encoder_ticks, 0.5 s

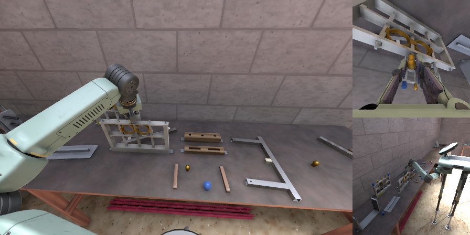R joints -87 103 63 113 94 92 122, 691 246 245, 47 24 -85, -48 88 -2, 20. Torso joints 570. Base. Head 4 35. Camera 244 7 558, 82 6 -57, 7 -100 0
1060,3220,2764,3336,3116,3089,3440,20,570,0,0,2048,2095,2441

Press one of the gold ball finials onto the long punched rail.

1062,3225,2760,3330,3110,3094,3443,0,571,0,0,2048,2094,2441
